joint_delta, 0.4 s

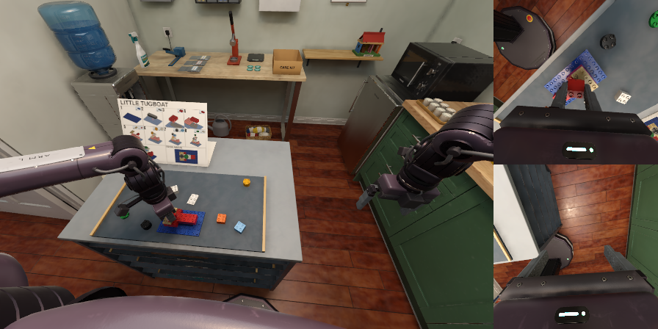R joints -38 126 28 112 -65 19 136, 439 -334 206, 0 0 -100, 0 -100 0, 110. L joints 99 74 -116 121 -74 -7 -87, 366 319 101, 0 1 -100, 67 74 0, 30. Torso joints 810. Base. Camera 133 13 669, 66 10 -75, 16 -99 0

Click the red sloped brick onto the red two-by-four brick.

R501499500501499501500500 L482398504491523503253470 B500500500
